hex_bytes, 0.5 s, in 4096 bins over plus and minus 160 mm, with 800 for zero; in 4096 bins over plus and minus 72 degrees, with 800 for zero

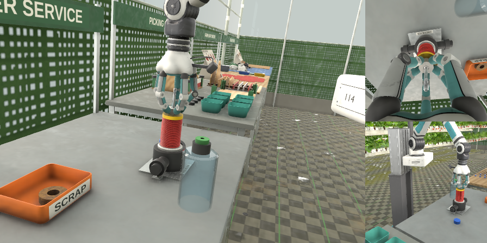R -8 177 776, 0 100 0, -98 0 -18, 25, tips 0 -21 146, 21 -6 146, 13 16 147, -12 16 146, -20 -6 146. Base. Camera 353, 2 27 96, 100 -9 0

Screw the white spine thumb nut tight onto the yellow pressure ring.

8097FF80480280BE54EF48008008008007FA80F80381380880981280D8007EB800800800800
